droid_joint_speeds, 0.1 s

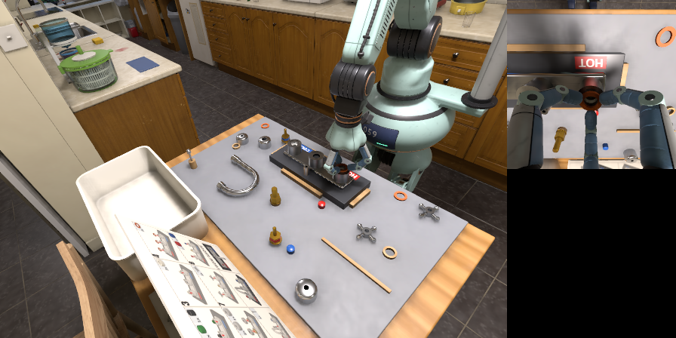R joints -11 23 121 -1 32 -48, 402 83 950, 0 0 -100, 49 87 0, 27, tips 0 -23 132, 18 10 132, -18 9 132. Torso joints 314. Base. Camera 896 406 1472, -41 -63 -66, -77 62 -12

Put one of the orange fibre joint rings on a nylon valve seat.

[0.00, 0.02, 0.00, 0.00, -0.02, 0.00, 0.92, 0.000, 0.000, 0.000, 0.000, 0.000, 0.000, 0.000, 0.000, 0.000, 0.000, 0.000, 0.000, 0.00]
